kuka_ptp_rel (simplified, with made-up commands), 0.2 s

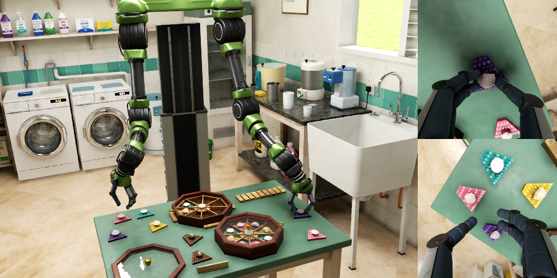R joints 7 2 84 -36 -104 -68, 431 -329 921, 0 0 -100, 54 84 0, 35, tips 0 -27 145, 12 25 147, -12 25 147. L joints 17 16 53 -40 -47 -111, 540 415 847, 0 0 -100, 43 90 0, 23, tips 0 21 145, 12 -20 147, -12 -19 147. Torso joints 834. Base. Camera 2063 -218 1747, -93 15 -33, 17 98 -4

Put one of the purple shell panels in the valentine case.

R: GRIP(35.9)
L: PTP_REL {A1 -0.06, A2 0.00, A3 0.22, A4 0.10, A5 -0.20, A6 -0.12}
L: GRIP(6.9)
L: SET_thumb({thumb_x 0.0, thumb_y -5.9, thumb_z -1.6})
L: SET_index({index_x 0.0, index_y 4.1, index_z -1.3})
L: SET_middle({middle_x 0.0, middle_y 2.9, middle_z -1.9})
